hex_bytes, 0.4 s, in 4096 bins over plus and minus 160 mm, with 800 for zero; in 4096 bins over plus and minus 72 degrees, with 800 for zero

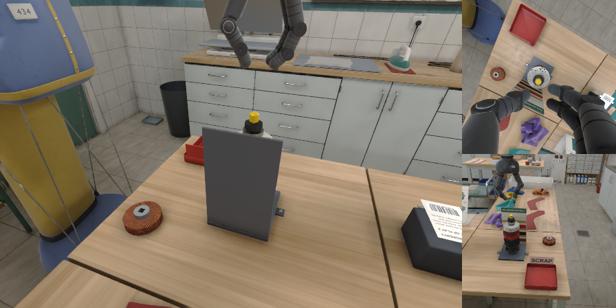R 55 86 464, -1 100 0, 100 1 10, 30, tips 0 -27 177, 15 25 178, -15 25 178. Camera 460, 1 54 84, 100 -1 0

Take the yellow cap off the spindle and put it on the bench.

7D281C7FE8057FF813CD0800800800800800800800800800
